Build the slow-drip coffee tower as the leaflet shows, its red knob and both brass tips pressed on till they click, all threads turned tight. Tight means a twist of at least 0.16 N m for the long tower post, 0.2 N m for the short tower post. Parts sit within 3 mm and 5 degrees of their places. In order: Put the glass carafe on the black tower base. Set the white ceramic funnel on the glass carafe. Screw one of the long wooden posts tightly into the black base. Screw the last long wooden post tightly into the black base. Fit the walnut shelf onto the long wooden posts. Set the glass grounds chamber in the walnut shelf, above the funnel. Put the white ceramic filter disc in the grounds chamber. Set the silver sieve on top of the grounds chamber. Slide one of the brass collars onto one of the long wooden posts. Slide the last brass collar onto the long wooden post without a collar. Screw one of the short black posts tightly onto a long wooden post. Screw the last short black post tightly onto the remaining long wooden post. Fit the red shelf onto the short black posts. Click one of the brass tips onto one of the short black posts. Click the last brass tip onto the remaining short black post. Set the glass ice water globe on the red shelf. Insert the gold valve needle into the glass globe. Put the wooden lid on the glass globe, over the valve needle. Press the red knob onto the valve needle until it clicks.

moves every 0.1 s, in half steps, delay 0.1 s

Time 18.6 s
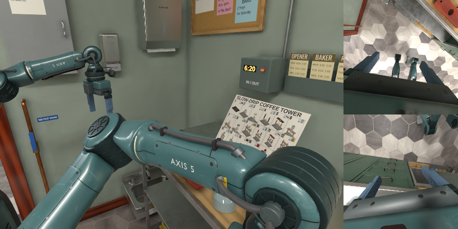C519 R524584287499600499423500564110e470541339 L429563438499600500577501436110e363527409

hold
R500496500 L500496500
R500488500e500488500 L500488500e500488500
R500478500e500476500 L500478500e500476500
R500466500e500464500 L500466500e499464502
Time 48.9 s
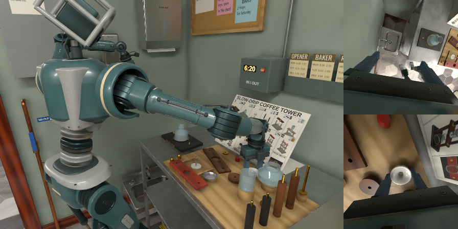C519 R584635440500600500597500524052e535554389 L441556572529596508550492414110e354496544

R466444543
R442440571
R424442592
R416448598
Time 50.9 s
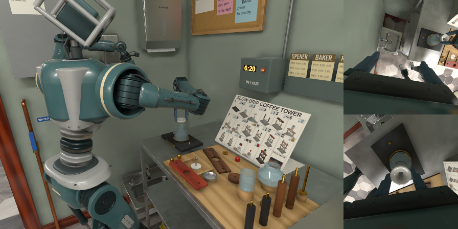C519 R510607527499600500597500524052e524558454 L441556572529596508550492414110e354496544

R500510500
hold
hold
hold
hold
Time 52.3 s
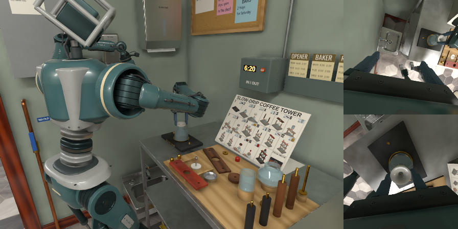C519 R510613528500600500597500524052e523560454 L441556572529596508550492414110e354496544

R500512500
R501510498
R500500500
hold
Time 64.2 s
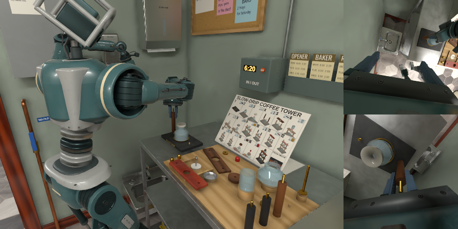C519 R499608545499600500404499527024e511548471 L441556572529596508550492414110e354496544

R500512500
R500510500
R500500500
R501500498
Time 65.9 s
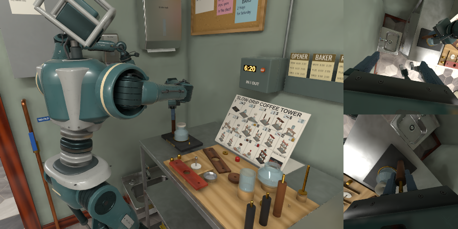C519 R499610546501600500517500598024e510550472 L440556572529596508550492414110e354496544

R501502496501624502500
R501502496501624502500e502516494
R501502496501624502500
R501502496500622500500
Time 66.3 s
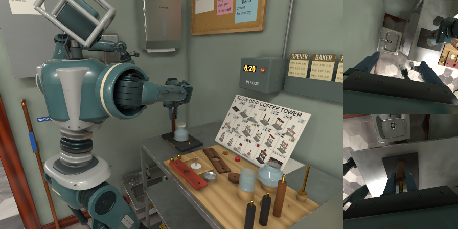C519 R499610546500600499588500547024e509552472 L440556572529596508550492414110e354496544

R501502496500622500500
R499502496499624502500
R499502496499624502500
R499502496499624502500
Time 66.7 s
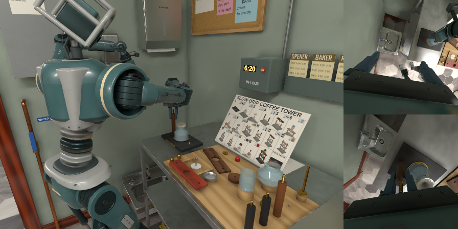C519 R499610546500600499592500461024e509553472 L441556572529596508550492414110e354496544

R499502496499622502500
R499500496499622502500
R499500496499624502500e497518495
R499500496499624502500
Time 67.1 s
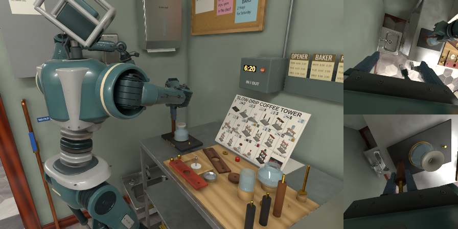C519 R500610546500600499527500404024e508555472 L441556572529596508550492414110e354496544

R499500498501624502500
R499500498501624502500
R499500498501614502500
R499500498502572501500
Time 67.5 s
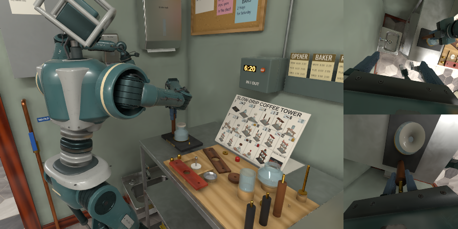C519 R500610546500600500441500419024e507558471 L441556572529596508550492414110e354496544

R499500498502528501500
hold
hold
R500498500500500500500
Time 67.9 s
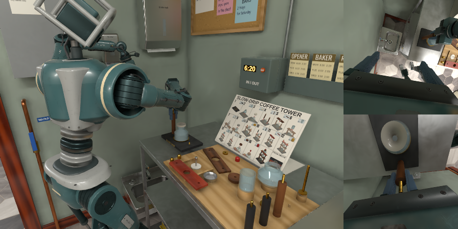C519 R500610546500600500418500443024e507559471 L441556572529596508550492414110e354496544

hold
hold
hold
R501500498500500500511
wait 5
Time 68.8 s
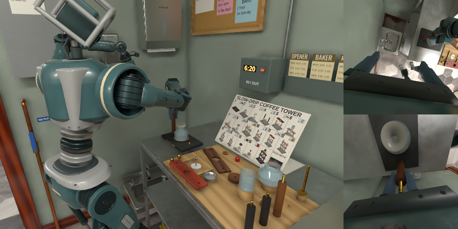C519 R500610546500600500418500443030e507559471 L441556572529596508550492414110e354496544

R499500502500496500500
R498500501500460500500
R498500501502414501500
R500500500502390501500
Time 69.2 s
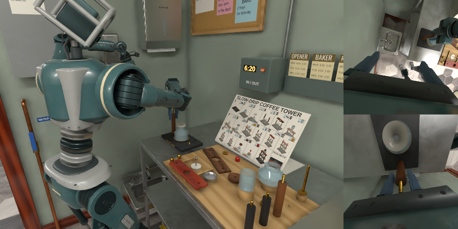C519 R500610546500600500420499440035e507558471 L441556572529596508550492414110e354496544

R500500500500384500500
R500500500500382500500
R500500500500382500500
R502500501501382498500
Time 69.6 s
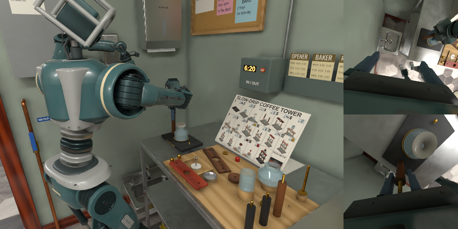C519 R499611546499600500498500400035e508556471 L441556572529596508550492414110e354496544

R500500500501382498500
R500500500500380500500
R500500500500382500500
R502500501500382500500
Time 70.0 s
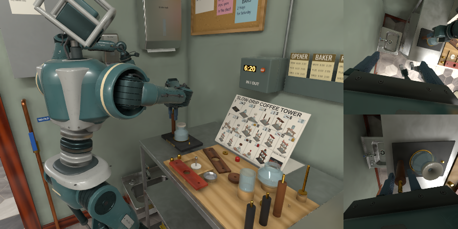C519 R499611546500600499575500434035e509554472 L441556572529596508550492414110e354496544

R500500500500382500500
R500500500500382500500
R500500500500382500500
R500500500500382500500
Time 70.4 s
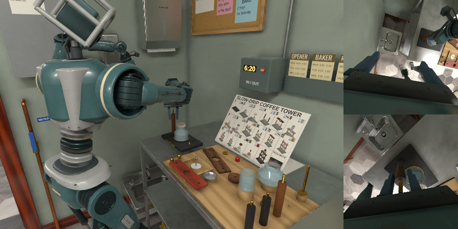C519 R499611546500600499599500514035e509552472 L441556572529596508550492414110e354496544

R500500500500382500500
R500500500500382500500
R500500500500382500500
R500500500500382500500
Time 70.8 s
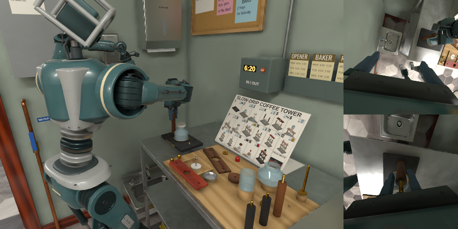C519 R499611546500600499554501584035e510550472 L441556572529596508550492414110e354496544

R500498500502382501500
R500500500500382500500
R500500500500384500478e500502500
R498500501500420500500
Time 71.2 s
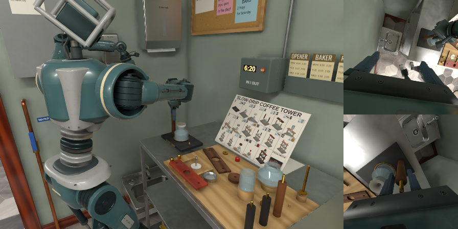C519 R500610546500600500482500598035e510549472 L441556572529596508550492414110e354496544

R500500500500466500500
hold
R501500498500504500500
R501500498500542500500
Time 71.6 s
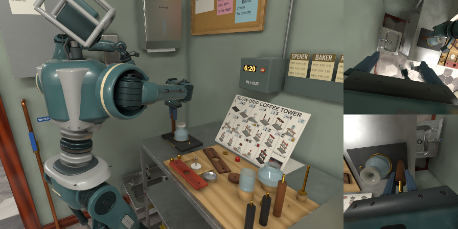C519 R499610546500600500439500579024e510549472 L441556572529596508550492414110e354496544

R501500498500588500500
R501500498500616500500
R501500498500624500500
R501500498500624500500
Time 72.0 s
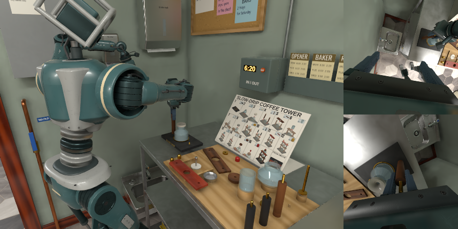C519 R499611546500600500476500597024e510550472 L441556572529596508550492414110e354496544

R501500498499624502500
R501500498499626502500
R501500498500626500500
R501500498500626500500
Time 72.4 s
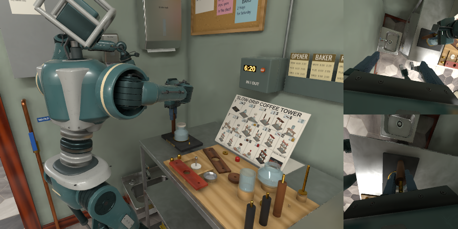C519 R499611546500600500569500572024e510551472 L441556572529596508550492414110e354496544

R501500498499626502500e497514497
R501500498499626502500
R501500498500624500500
R501500498500624500500
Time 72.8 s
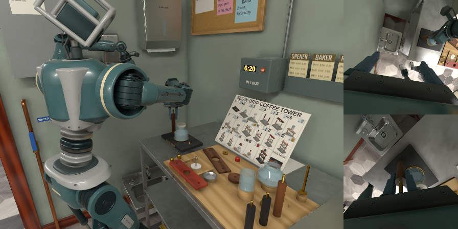C519 R499611546500600499600500502024e509553472 L441556572529596508550492414110e354496544

R501500498499624502500
R499500498500624500500
R499500498500624500500
R499500498501624502500
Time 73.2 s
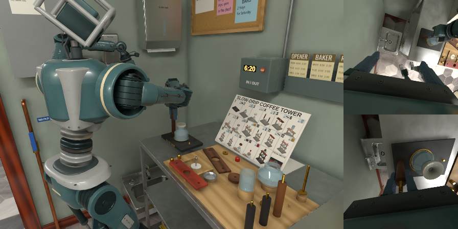C519 R499611546500600499555499416024e508554472 L441556572529596508550492414110e354496544

R499500498502626501500
R499500498500626500500
R499500498499624502500e494518498
R498500499502624501500
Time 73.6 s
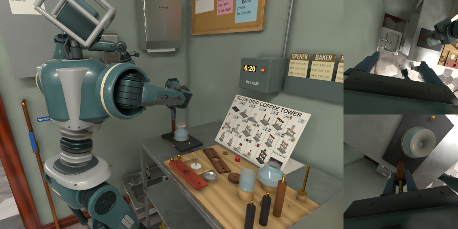C519 R499611546500600500468499405024e508556472 L441556572529596508550492414110e354496544

R498500499502620501500
R498500499502584501500
R500500500502536501500
hold
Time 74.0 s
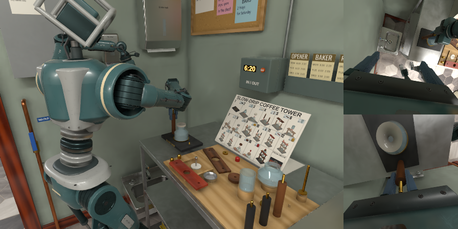C519 R499611546500600500412500452024e507559471 L441556572529596508550492414110e354496544

hold
R498500499502500501511
hold
hold
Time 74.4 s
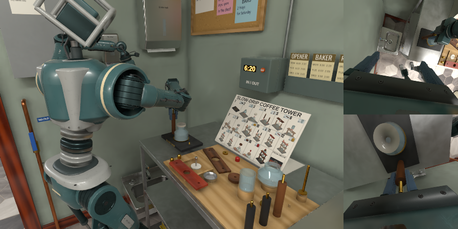C519 R499611546500600500409500459024e507559471 L441556572529596508550492414110e354496544

R502500501
R502500501500482500500
R500500500500436500500
R500500500500396500500
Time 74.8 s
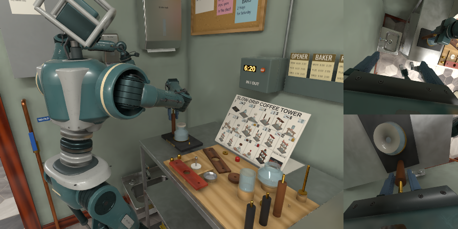C519 R499611546500600500411500454035e507559471 L441556572529596508550492414110e354496544

R500500500500380500500
R500500500500378500500
R499500502501378498500
R499500502501378498500
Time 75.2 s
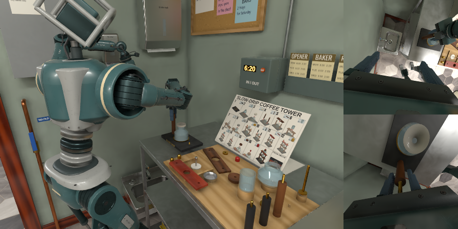C519 R499611546499600500461499408035e508557471 L441556572529596508550492414110e354496544

R500498500500378500500
R500498500500376500500
R502500501500376500500
R500500500500378500500
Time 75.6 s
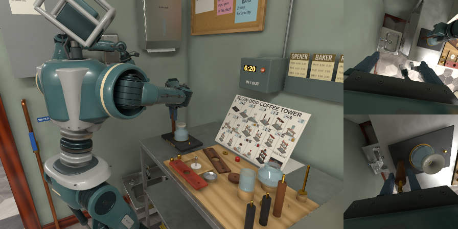C519 R499611546499600499547500412035e509554472 L441556572529596508550492414110e354496544

R500500500500378500500
R500500500500376500500
R500500500500378500500
R500500500502378501500
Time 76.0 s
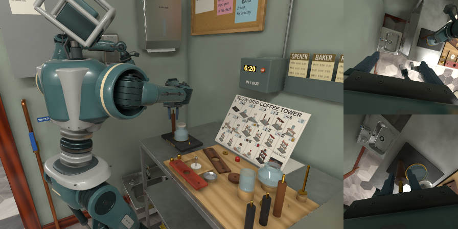C519 R499611546500600499600500494035e509552472 L441556572529596508550492414110e354496544

R500500500502378501500
R500500500500378500500
R500500500501376498500
R500500500501376498500e500502500
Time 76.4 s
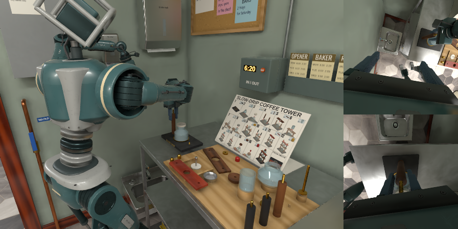C519 R499611546500600500575501566035e510551472 L441556572529596508550492414110e354496544

R500500500500378500500
R500500500500396500478
R500500500500442500500
R500500500500482500500
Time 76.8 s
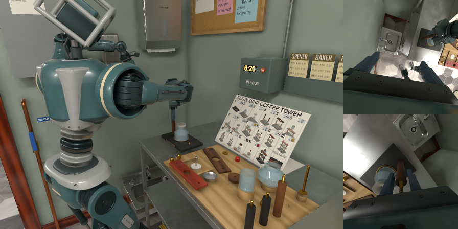C519 R499611546500600500489500599033e510550472 L441556572529596508550492414110e354496544

hold
R500500500500500500500
hold
R500500500500518500500
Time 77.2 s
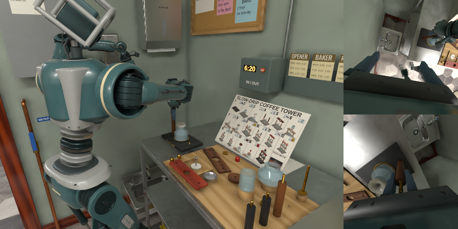C519 R499611546500600500481500598024e510550472 L441556572529596508550492414110e354496544

R500500500500564500500
R500500500500604500500
R501500498500622500500
R501500498499624502500
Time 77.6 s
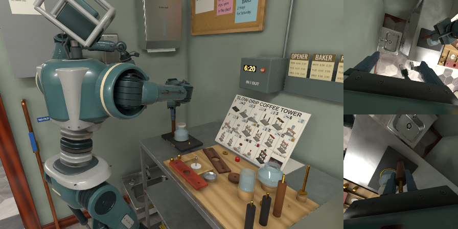C519 R499611546500600500533500595024e510550472 L441556572529596508550492414110e354496544

R500500500499624502500
R500500500500622500500
R500500500500622500500
R500500500499624502500
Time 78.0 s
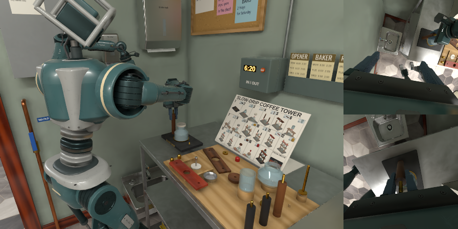C519 R499611546500600499594500534024e509552472 L441556572529596508550492414110e354496544

R501500498499624502500
R501500498500622500500
R500500500500622500500e497514497
R500500500502624501500
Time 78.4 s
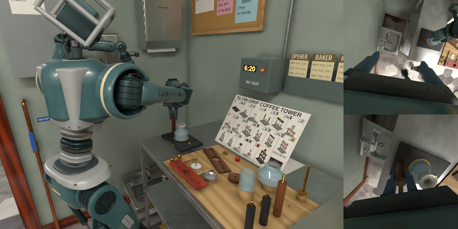C519 R499611546500600499585500447024e509553472 L441556572529596508550492414110e354496544

R500500500502624501500
R500500500500624500500
R500500500502624501500
R500500500502622501500
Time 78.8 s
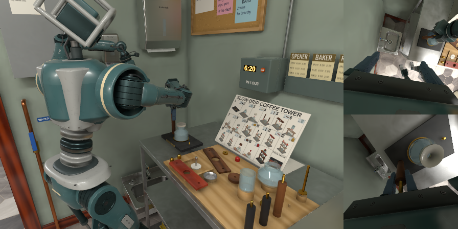C519 R499611546500600499511499401024e508555472 L441556572529596508550492414110e354496544

R500500500500622500500
R498500499502624501500
R500500500502624501500
R500500500500604500500
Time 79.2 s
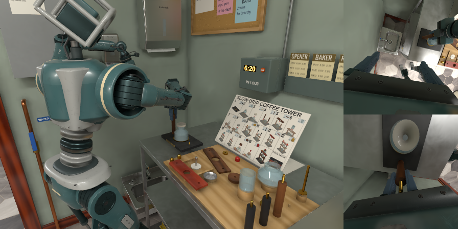C519 R499611546500600500437500422024e507557472 L441556572529596508550492414110e354496544

R500500500502558501500
hold
R500500500500502500500
hold
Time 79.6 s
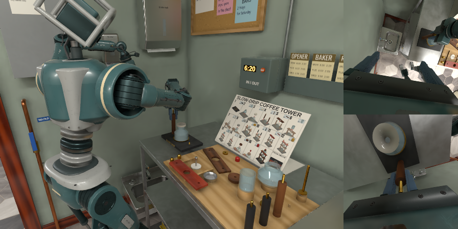C519 R499611546500600500408500460024e507559471 L441556572529596508550492414110e354496544

hold
R500500500500500500511
hold
hold
hold
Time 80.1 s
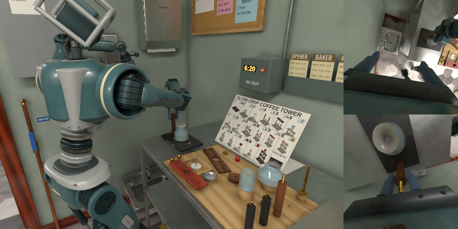C519 R499611546500600500408500460034e507559472 L441556572529596508550492414110e354496544

R500500500502482501500
R500500500500438500500
R500500500500398500500
R498500499500382500500
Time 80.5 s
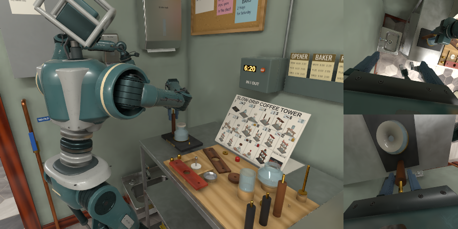C519 R499611546500600500418500443035e507558471 L441556572529596508550492414110e354496544

R501500498500380500500
R500500500500380500500e500496500
R500500500500380500500
R500500500501380498500
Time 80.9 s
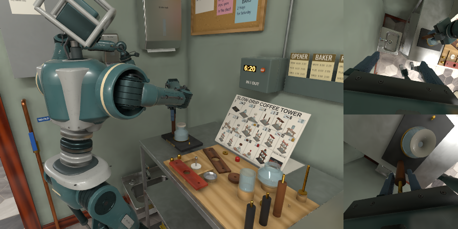C519 R499611546499600500490500400035e508556471 L441556572529596508550492414110e354496544

R502498501501378498500
R500500500500378500500
R500500500500380500500
R500500500500380500500
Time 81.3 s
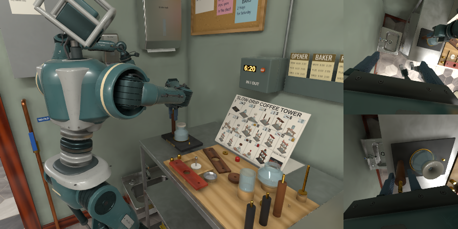C519 R499611546500600499571500430035e508554472 L441556572529596508550492414110e354496544

R500500500500380500500
R500500500500380500500
R500500500500380500500
R500500500500380500500
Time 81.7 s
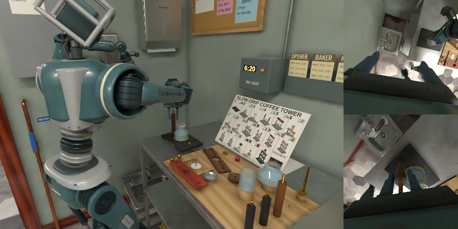C519 R499611546500600499600500498035e509552472 L441556572529596508550492414110e354496544

R500500500500380500500
R500500500500380500500
R500500500500380500500
R500500500500378500500
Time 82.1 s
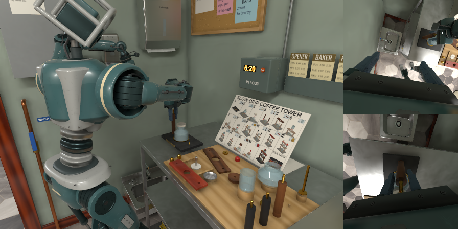C519 R499611546500600499556501583035e509551472 L441556572529596508550492414110e354496544

R500500500500396500478
R502500501500442500500
hold
hold
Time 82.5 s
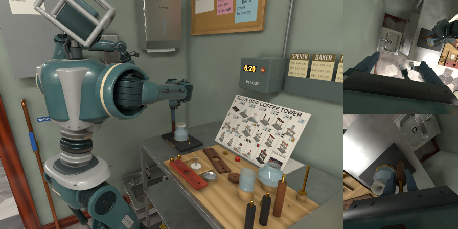C519 R499611546500600500491500600024e510549472 L441556572529596508550492414110e354496544

R500500500500518500500
R500500500500560500500
R500500500500596500500e497514497
R500500500500612500500
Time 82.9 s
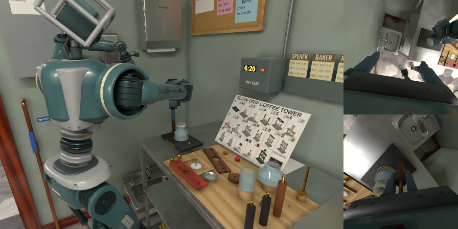C519 R499611546500600500509500600024e510550472 L441556572529596508550492414110e354496544

R500500500500614500500
R500500500500612500500
R500500500500612500500
R501500498502614501500
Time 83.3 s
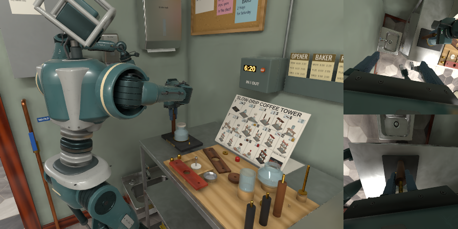C519 R499611546500600499578500562024e509552472 L441556572529596508550492414110e354496544

R501500498502614501500
R501500498499612502500
R500500500499612502500
R500500500500614500500
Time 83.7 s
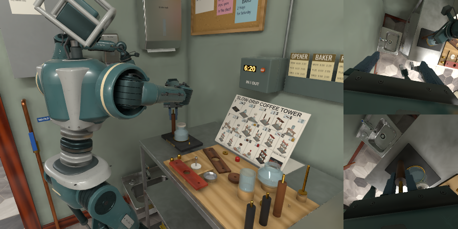C519 R499611546500600499600500495024e509553472 L441556572529596508550492414110e354496544

R498500499500614500500
R501500498502612501500
R500500500502612501500
R498500499500614500500
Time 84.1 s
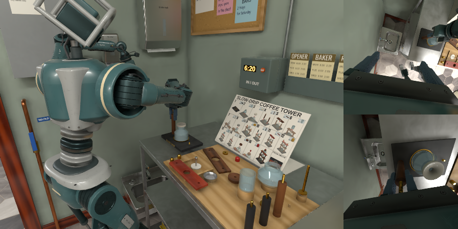C519 R499611546500600499556500417024e508554472 L441556572529596508550492414110e354496544

R498500499502614501500
R498500499501614502500
R498500499501612502500
R498500499502612501500
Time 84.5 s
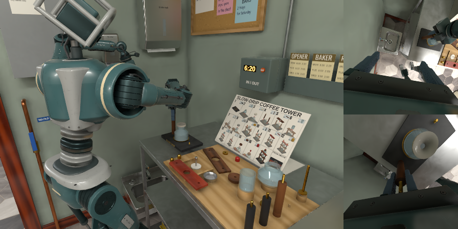C519 R499611546500600499476499403024e508556472 L441556572529596508550492414110e354496544

R498500499502596501500e496516499
R500500500502556501500
hold
hold
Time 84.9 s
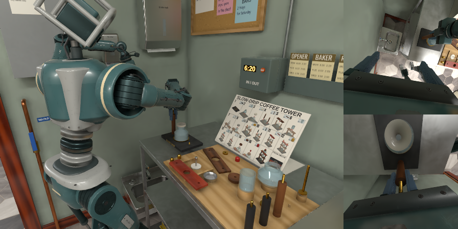C519 R499611546500600500423500436024e507558471 L441556572529596508550492414110e354496544

hold
R500500500500502500512
hold
hold
